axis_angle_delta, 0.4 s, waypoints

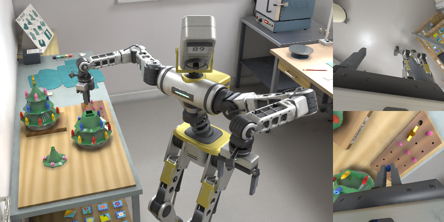R 161 -607 922, 0 0 -100, -90 -44 0, 12. L 359 435 1105, 0 0 -100, 0 -100 0, 110. Base. Camera 1221 917 1942, -64 -58 -51, -67 74 0

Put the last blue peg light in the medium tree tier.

right position: 8.9 7.2 3.8; rotation: 0.18 0.12 -0.98 0.5; gripper: 0.0
left position: 0.0 0.0 0.1; rotation: 0.10 -0.99 0.05 0.1
